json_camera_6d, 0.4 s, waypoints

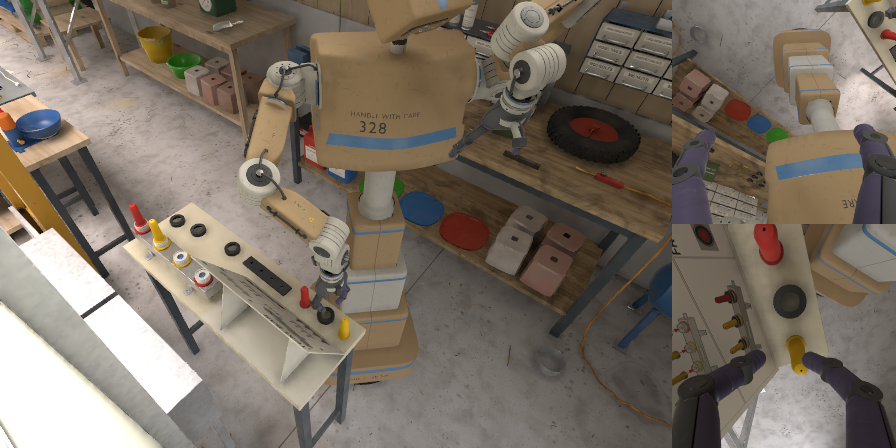R -15 226 1117, -2 67 74, 85 -37 37, 33, tips 0 -25 146, 0 25 147. L 337 -164 897, -5 46 89, -99 7 -9, 126, tips 0 75 146, 0 -74 147. Base. Camera 1962, 2 -68 -73
{"right": {"position": [-0.015, 0.226, 1.117], "rotation": [-0.523, -0.639, 0.564, 0.852, -0.374, 0.366], "gripper": 0.033, "thumb": [0.000, -0.025, 0.146], "index": [0.000, 0.025, 0.147]}, "left": {"position": [0.337, -0.164, 0.897], "rotation": [0.105, 0.887, -0.450, -0.993, 0.073, -0.088], "gripper": 0.126, "thumb": [0.000, 0.075, 0.146], "index": [0.000, -0.074, 0.147]}, "base": [0.000, 0.000, 0.000]}

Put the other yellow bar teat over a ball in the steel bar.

{"right": {"position": [0.028, 0.254, 1.117], "rotation": [-0.523, -0.634, 0.570, 0.852, -0.373, 0.367], "gripper": 0.034, "thumb": [0.000, -0.025, 0.146], "index": [0.000, 0.025, 0.146]}, "left": {"position": [0.338, -0.164, 0.898], "rotation": [0.104, 0.887, -0.450, -0.993, 0.072, -0.089], "gripper": 0.126, "thumb": [0.000, 0.075, 0.146], "index": [0.000, -0.074, 0.147]}, "base": [0.000, 0.000, 0.000]}
